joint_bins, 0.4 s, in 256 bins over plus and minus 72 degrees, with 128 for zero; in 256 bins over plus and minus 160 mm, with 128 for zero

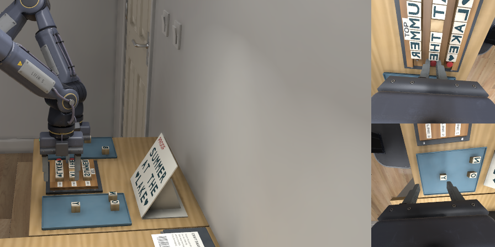R joints -9 36 8 106 -33 49 -59, 436 -111 111, 0 0 -100, 98 17 0, 70. L joints 5 42 10 112 -47 38 -37, 426 176 30, 0 0 -100, -98 -17 0, 15. Torso joints 498. Base. Camera 644 -1494 796, 8 93 -35, 100 -6 8

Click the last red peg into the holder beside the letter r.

128 128 128 128 128 128 128 162 128 128 128 128 128 128 128 58 128 128 128 128
